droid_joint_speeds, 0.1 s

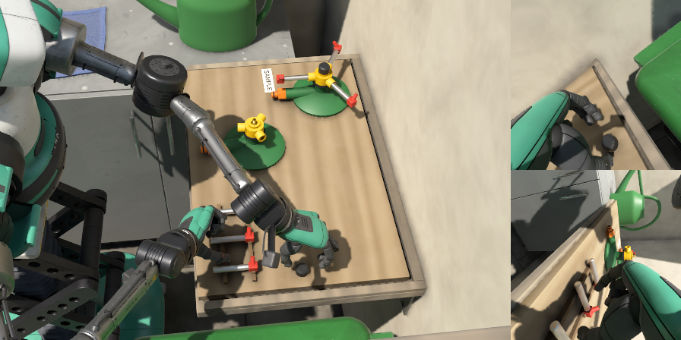R joints 105 75 -121 135 68 -20 -45, 418 -117 66, 65 10 -75, -14 99 1, 37, tips 15 11 124, 15 83 125, 7 44 74, -10 40 66, -22 39 59. L joints 81 -13 -78 53 36 -79 69, 579 -168 63, -2 -1 -100, -100 -5 2, 50, tips 15 -14 124, 24 -79 125, 6 -79 125, -10 -40 66, -21 -39 60. Torso joints 263. Base. Camera 436 -788 1191, 4 60 -80, 100 -6 1

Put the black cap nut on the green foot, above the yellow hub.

[0.00, -0.01, 0.00, 0.00, -0.01, 0.00, 0.01, 0.62, 0.000, 0.000, 0.000, 0.000, 0.000, 0.000, 0.000, 0.000, 0.000, 0.000, 0.000, 0.000, 0.000, 0.000, 0.000, -0.09, 0.03, -0.10, 0.08, -0.13, 0.06, 0.13, 0.51, 0.000, -0.018, 0.000, 0.000, 0.033, 0.000, 0.000, 0.031, 0.000, 0.000, 0.000, 0.000, 0.000, 0.000, 0.000, 0.000, 0.000, 0.000, 0.00]
